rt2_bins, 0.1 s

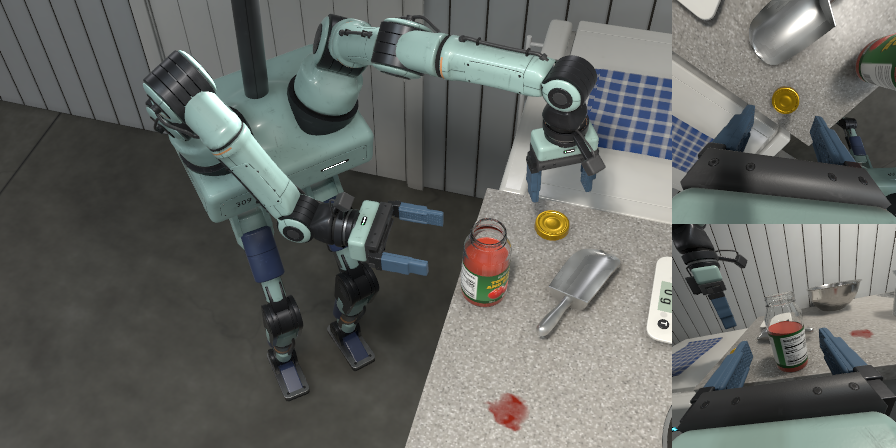R 464 72 99, 69 72 3, 72 -69 -1, 94. L 478 314 114, 4 4 -100, -29 -95 -5, 79. Camera 1249 -382 1253, -60 23 -77, 44 90 -7

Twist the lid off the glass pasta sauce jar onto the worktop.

1 128 128 128 128 128 128 1 128 128 128 128 128 128 41
